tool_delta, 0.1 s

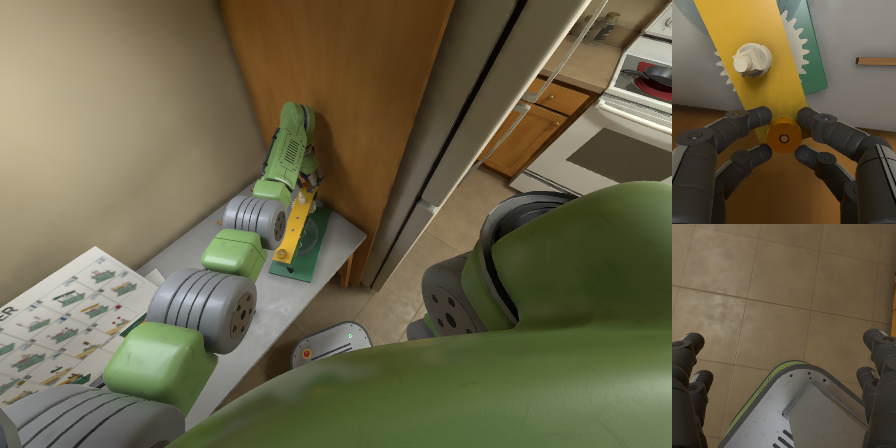R 313 1095 -170, 37 88 -29, -49 -8 -87, 126, tips 18 -74 147, 18 74 147, -18 74 147, -18 -74 147. L -101 622 521, 0 100 0, -83 0 56, 20, tips 18 18 147, 18 -18 146, -18 -18 146, -18 18 146. Base. Head -20 60. Camera 1661, 0 87 50, 100 0 0

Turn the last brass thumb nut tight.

R500500500i500500500m500500500r500500500 L501500501500500442501t500501500i500500500m500500500r500501500
